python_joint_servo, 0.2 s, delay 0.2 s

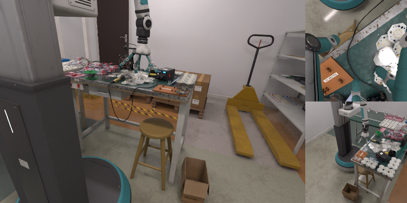R joints 24 48 117 2 18 -27, 443 -168 865, -4 3 -100, 100 0 -4, 86, tips 0 -57 147, 113 -37 129, 28 39 147, -28 39 147, -113 -37 129. Torso joints 825. Base. Camera -391 -547 1047, 87 30 -39, 35 -93 6
arm.servo_j([0.422, 0.841, 2.043, 0.043, 0.309, -0.465])
arm.gripper.move(0.086)
arm.move_thumb(0.000, -0.057, 0.147)
arm.move_index(0.113, -0.037, 0.129)
arm.move_middle(0.028, 0.039, 0.147)
arm.move_ring(-0.028, 0.039, 0.147)
arm.move_little(-0.113, -0.037, 0.129)
torso.move(0.825)
base.move(0.000, 0.000, 0.000)

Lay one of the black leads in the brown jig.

arm.servo_j([0.182, 0.816, 2.126, 0.052, 0.260, -0.242])
arm.gripper.move(0.054)
arm.move_thumb(0.000, -0.041, 0.144)
arm.move_index(0.113, -0.036, 0.130)
arm.move_middle(0.017, 0.024, 0.132)
arm.move_ring(-0.017, 0.024, 0.132)
